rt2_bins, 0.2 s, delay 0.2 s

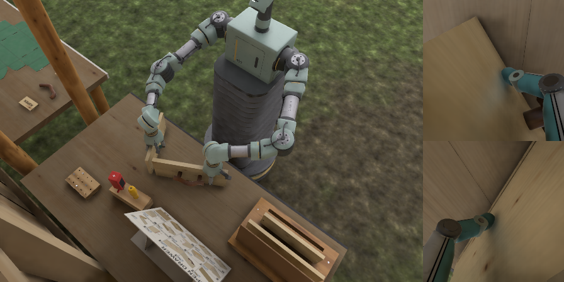R 621 -138 823, -1 1 -100, 50 -87 -1, 20, tips 0 -6 145, 15 18 149, -15 18 149. L 559 175 821, 1 0 -100, 86 50 1, 11, tips 0 18 145, 4 -10 140, -5 -10 141. Base. Camera 1037 539 2141, -41 -32 -86, -64 76 2

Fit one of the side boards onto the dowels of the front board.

0 127 130 127 128 128 128 223 128 128 128 128 128 128 128 128 128 128 128 128 128 128 128 178 128 128 128 128 128 128 128 128 128 128 128 128
